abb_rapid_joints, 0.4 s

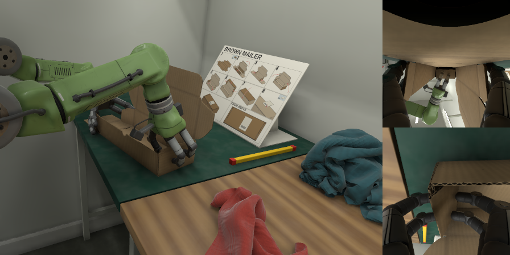R joints -7 -23 41 85 145 101 64, 494 -166 30, 35 -3 -94, -1 100 -4, 27, tips 18 -21 130, 18 22 129, -18 15 129, -18 -20 129. L joints 20 10 15 55 105 -128 -152, 485 121 26, 2 -89 -45, 100 2 0, 126, tips 18 77 145, 18 -77 144, -18 -78 144, -18 77 144. Torso joints 746. Base. Camera 77 -632 371, 65 66 -38, 73 -67 9
T_ROB_R: MoveAbsJ [-6.8,-22.5,41.0,85.3,144.7,100.9,64.4], vmax, fine, tool0;
T_ROB_R: g_MoveTo 27.2;
T_ROB_R: Set_thumb [18.3,-21.2,129.6];
T_ROB_R: Set_index [18.4,22.1,129.1];
T_ROB_R: Set_middle [-18.4,15.0,128.9];
T_ROB_R: Set_ring [-18.4,-19.8,129.1];
T_ROB_L: MoveAbsJ [20.3,9.6,15.2,54.9,105.3,-127.8,-152.4], vmax, fine, tool0;
T_ROB_L: g_MoveTo 126.1;
T_ROB_L: Set_thumb [18.4,76.7,145.0];
T_ROB_L: Set_index [18.4,-76.7,144.5];
T_ROB_L: Set_middle [-18.4,-77.8,144.3];
T_ROB_L: Set_ring [-18.4,77.3,144.5];
Set_torso [746.2];
Set_base [0.0,0.0,0.0];

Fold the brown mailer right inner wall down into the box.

T_ROB_R: MoveAbsJ [-10.4,-21.9,41.0,83.9,138.0,101.4,66.5], vmax, fine, tool0;
T_ROB_R: g_MoveTo 9.2;
T_ROB_R: Set_thumb [18.3,-16.9,128.2];
T_ROB_R: Set_index [18.4,15.7,126.9];
T_ROB_R: Set_middle [-18.4,8.3,125.9];
T_ROB_R: Set_ring [-18.4,-12.5,126.3];
T_ROB_L: MoveAbsJ [20.4,10.1,14.9,54.3,105.7,-127.8,-152.8], vmax, fine, tool0;
T_ROB_L: Set_thumb [18.3,80.1,143.0];
T_ROB_L: Set_index [18.4,-78.7,144.5];
T_ROB_L: Set_middle [-18.4,-79.9,143.6];
T_ROB_L: Set_ring [-18.4,80.3,142.9];
Set_base [0.0,0.1,0.0];
